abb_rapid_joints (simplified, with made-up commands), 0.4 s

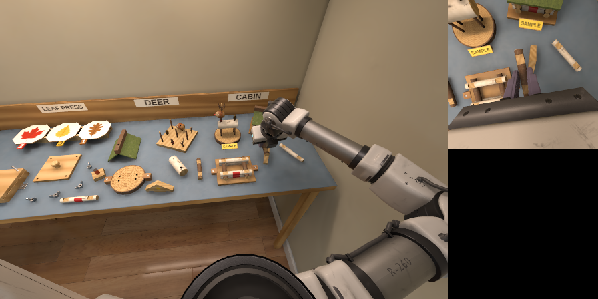R joints 58 92 -89 117 -106 73 37, 766 27 101, 41 10 -91, 41 -91 9, 16. Torso joints 667. Base. Camera 246 23 598, 66 20 -73, 29 -96 0
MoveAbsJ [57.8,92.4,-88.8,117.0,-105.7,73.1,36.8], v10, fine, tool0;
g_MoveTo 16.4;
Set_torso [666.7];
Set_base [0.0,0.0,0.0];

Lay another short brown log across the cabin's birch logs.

MoveAbsJ [54.4,92.1,-91.2,127.6,-111.4,76.3,52.4], v300, fine, tool0;
g_MoveTo 9.4;
